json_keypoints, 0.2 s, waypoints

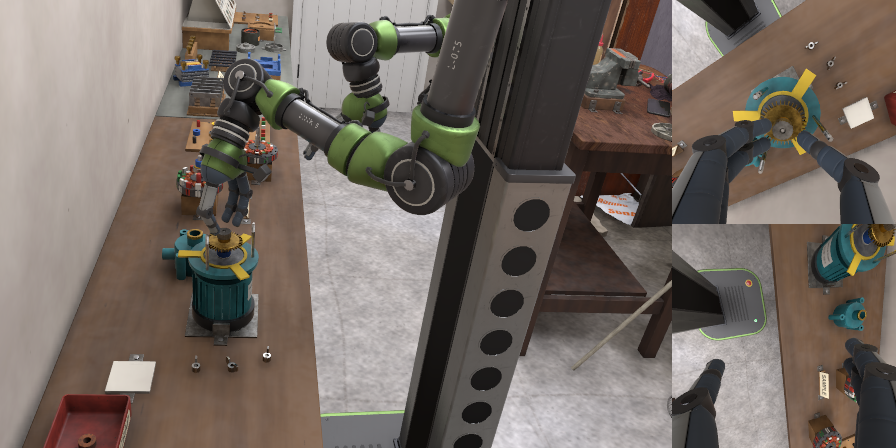R 152 -162 1040, 28 11 -95, 96 -4 28, 126, tips 0 -75 146, 12 74 147, -12 74 147. L 389 20 1009, 0 0 -100, 61 79 0, 28, tips 0 23 146, 12 -22 147, -12 -22 147. Base. Camera 388 1026 1607, -17 -85 -51, -99 14 9
{"right": {"points": [117.6, -175.8, 1154.4, 81.7, -159.3, 1019.6, 221.7, -165.7, 1060.7], "thumb": [0.0, -74.9, 145.6], "index": [11.5, 73.7, 146.7], "middle": [-11.5, 73.7, 146.7]}, "left": {"points": [388.4, 19.6, 1128.6, 403.3, 38.7, 1008.7, 374.2, 0.9, 1008.6], "thumb": [0.0, 23.1, 145.7], "index": [11.5, -21.8, 146.9], "middle": [-11.5, -21.6, 146.7]}, "base": [0.0, 0.0, 0.000]}

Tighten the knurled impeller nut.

{"right": {"index": [11.5, 73.6, 146.7], "middle": [-11.5, 73.6, 146.7]}, "left": {"points": [388.3, 20.1, 1110.2, 403.1, 38.9, 990.3, 374.1, 1.5, 990.2], "thumb": [0.0, 23.0, 145.7], "index": [11.5, -21.6, 146.9], "middle": [-11.5, -21.2, 146.6]}, "base": [0.2, -0.1, 0.000]}
